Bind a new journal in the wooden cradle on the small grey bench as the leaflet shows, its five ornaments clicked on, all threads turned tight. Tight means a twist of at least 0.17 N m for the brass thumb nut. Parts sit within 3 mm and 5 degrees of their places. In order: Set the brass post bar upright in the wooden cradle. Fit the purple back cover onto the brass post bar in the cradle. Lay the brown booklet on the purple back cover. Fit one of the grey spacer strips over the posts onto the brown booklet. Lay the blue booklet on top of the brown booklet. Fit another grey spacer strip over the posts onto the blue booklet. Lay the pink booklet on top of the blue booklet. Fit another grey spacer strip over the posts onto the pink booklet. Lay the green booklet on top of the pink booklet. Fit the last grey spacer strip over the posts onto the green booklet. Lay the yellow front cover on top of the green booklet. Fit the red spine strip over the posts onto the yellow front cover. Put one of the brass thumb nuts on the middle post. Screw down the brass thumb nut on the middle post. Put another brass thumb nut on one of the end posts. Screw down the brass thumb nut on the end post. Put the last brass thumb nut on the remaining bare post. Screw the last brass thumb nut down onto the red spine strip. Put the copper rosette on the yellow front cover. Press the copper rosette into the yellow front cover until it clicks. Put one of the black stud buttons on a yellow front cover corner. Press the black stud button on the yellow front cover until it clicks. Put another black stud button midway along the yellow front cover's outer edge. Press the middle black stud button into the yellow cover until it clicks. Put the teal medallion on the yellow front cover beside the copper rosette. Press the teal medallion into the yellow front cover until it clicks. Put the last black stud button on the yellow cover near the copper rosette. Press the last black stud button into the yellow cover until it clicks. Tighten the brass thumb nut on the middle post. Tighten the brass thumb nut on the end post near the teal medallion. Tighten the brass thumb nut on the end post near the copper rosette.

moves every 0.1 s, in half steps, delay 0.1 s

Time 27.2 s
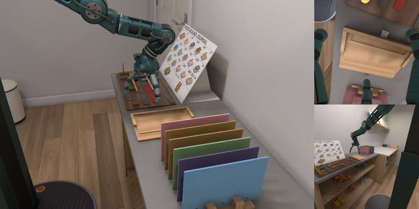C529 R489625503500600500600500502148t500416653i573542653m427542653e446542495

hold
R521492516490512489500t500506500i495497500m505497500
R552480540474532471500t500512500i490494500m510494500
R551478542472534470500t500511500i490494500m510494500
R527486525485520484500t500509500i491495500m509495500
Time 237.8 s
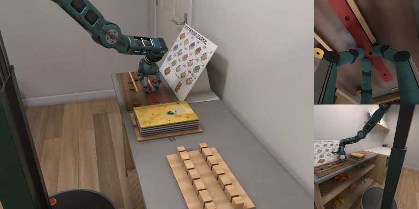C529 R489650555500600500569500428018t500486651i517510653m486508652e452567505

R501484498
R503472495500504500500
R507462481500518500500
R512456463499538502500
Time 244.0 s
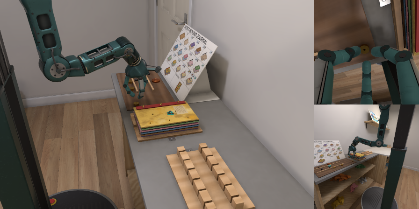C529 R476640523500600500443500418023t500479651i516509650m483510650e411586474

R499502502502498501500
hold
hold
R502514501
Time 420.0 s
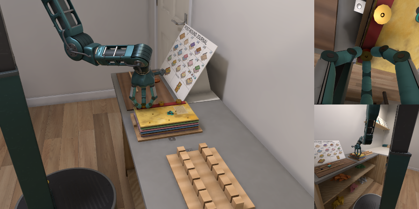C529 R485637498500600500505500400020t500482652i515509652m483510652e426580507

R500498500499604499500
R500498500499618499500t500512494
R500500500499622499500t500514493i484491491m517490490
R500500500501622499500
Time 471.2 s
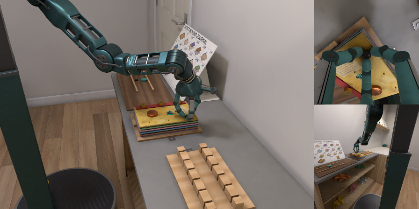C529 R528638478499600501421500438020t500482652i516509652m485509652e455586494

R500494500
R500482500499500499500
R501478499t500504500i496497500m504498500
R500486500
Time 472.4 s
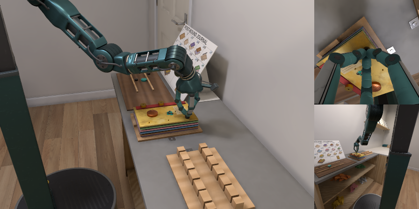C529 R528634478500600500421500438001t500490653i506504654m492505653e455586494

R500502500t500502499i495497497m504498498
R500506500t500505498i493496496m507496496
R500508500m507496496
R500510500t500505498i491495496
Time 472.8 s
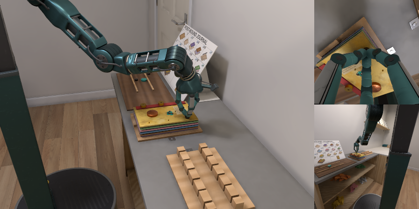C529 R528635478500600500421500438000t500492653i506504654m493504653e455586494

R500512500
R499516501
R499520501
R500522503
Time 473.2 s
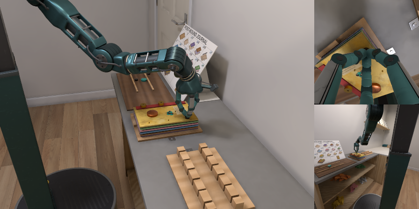C529 R528635477501600500421501438000t500492653i506503654m493504653e455586494

R500524503
hold
Rm506497497
Ri492496496
hold
R498514511500496503500t500502498i494497497m504498497
R495494527500490503500t500496498i501501498m498501498
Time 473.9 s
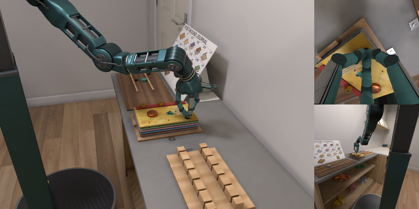C529 R528635477501600500421501438000t500492653i506503654m493504653e455586494

R489482560502480504500t500490499i509505498m492505499
R482478596502470504500t500489500i510506498m490506500
R474482616502460504500
R471490626502456504500
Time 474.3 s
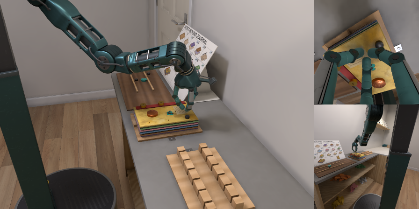C529 R526633488499600500430499428013t500483652i512507652m487507652e454589499

R472498628502454504500
R471504629503454505500t500501500
R471508629504454504500t500501500
R467512631503456503500i499499500m501499500
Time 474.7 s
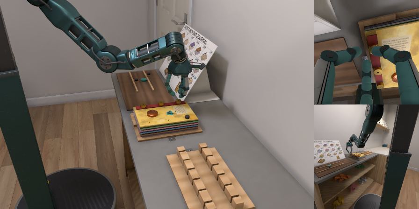C529 R520632515496600500457498410023t500480652i517510652m483510652e453593510

R465514630501456501500
R462516630503456503500
R462518627503456503500
R462520624503456500500
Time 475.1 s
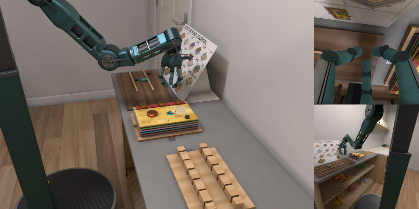C529 R513634542495600499488499401021t500481652i516509652m484509652e451596523

R461518626503454500500
R458518626503454500500
R457516627503456500500
R455514626504456498500
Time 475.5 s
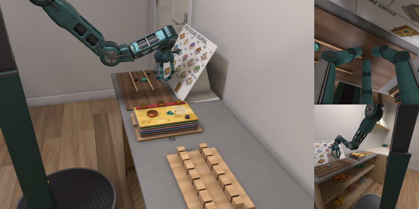C529 R503639571495600499525500403021t500481652i516509652m484509652e449595538

R454512625504456498500
R449512623503456497500
R449512623503456497500
R448512622504456496500
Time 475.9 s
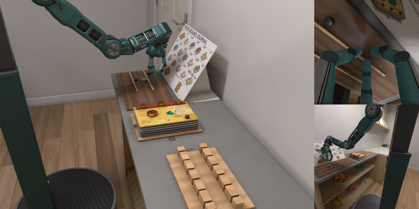C529 R495641594497600499550501414021t500481652i516509652m484509652e448592549

R458508596504466496500
R479504548
R496500510503496500500
R503500497501500501500
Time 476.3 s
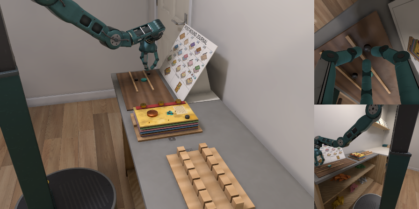C529 R487643613500600500569500428021t500481652i516509652m484509652e447586560

hold
hold
hold
R500516500
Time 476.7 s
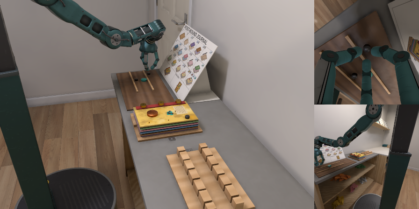C529 R487643613499600500569501428021t500481652i516509652m484509652e447586560

R501532496500500497500
R501536496
R501528499
R500516500
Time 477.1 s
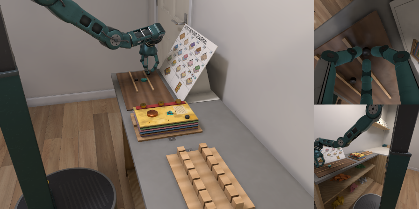C529 R487648613500600500569500428021t500481652i516509652m484509652e447587560

hold
hold
Rt500502500i498499500m502499500
Rt500505500i496498500m504498500
hold
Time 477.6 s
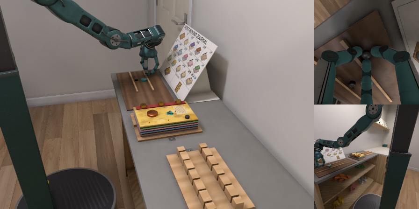C529 R487650613500600500569500428020t500482652i516509652m484509652e447586560

Rt500502499i498499499m503498499
Rt500502498i496498497m505497497
Rt500504498i495497497m506497497
Rt500504499i495497498m505497498
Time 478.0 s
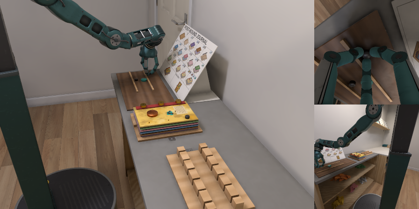C529 R487650613500600500569500428015t500484652i514508652m486508653e447587560

Ri496498499
hold
R500498500
R501488499
R505476491500502500500
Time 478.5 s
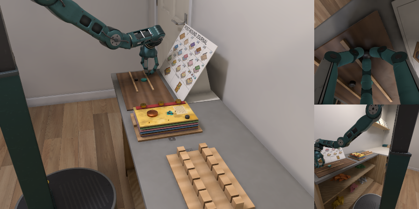C529 R487650613500600500569500428014t500485652i513508652m487508653e447587560

R512466468500512500500
R522464442500522500500
R532468413503532500500
R537474391503538500500
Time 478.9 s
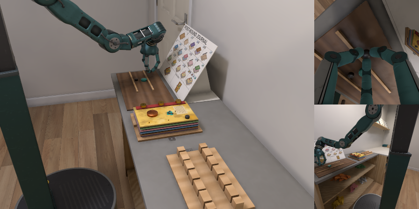C529 R490644607501600500563500423014t500485652i513508652m487508653e446590556

R538480379503542500500
R538482376503542500500
R534484375503542500500
R532486373503540500500
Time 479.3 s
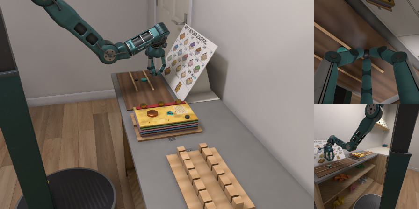C529 R497639583501600503539502408014t500485652i513508652m487508653e444598541

R529486374504540498500
R529486374503540497500
R526484374501542496500
R526482374500542497500
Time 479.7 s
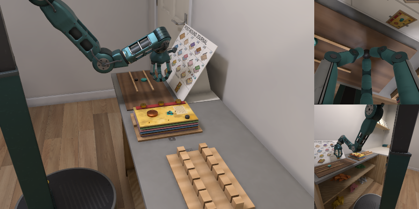C529 R504635553504600506507505400014t500485652i513508652m487508653e442603524

R524480374500540497500
R522478375500540497500
R519480373498538496500
R515484372497536497500
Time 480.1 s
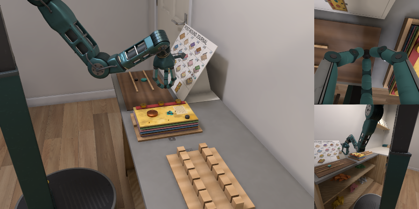C529 R509632530507600505481506402014t500485652i513508652m487508653e441603516

R509490372497534500500
R504496372497530503500
R497504371498526506500
R491510372498522509500
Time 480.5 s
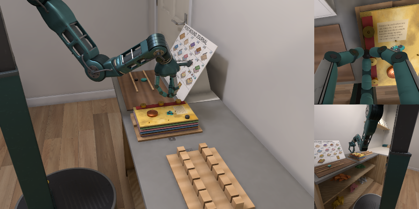C529 R511629503508600502458505409014t500485652i513508652m487508653e442601505

R484516373498518511500
R482518382498514511500
R486512426499508507500
R494504473497504503500
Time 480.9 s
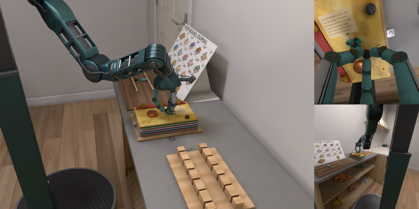C529 R508632477501600501446501416014t500485652i513508652m487508653e443596493

R500500500
hold
hold
R507506501
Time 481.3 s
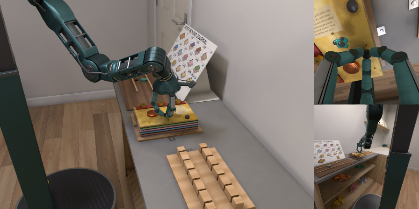C529 R507633474500600500444500417014t500485652i513508652m487508653e443595491

R514514499501500501500
R516514500
R510512501
R504510501
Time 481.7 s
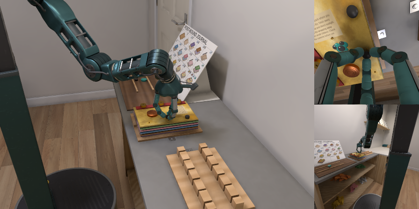C529 R509635474499600500444500417014t500485652i513508652m487508653e445594491

R500508500
R499508501
R500508500i496496498
R500506500
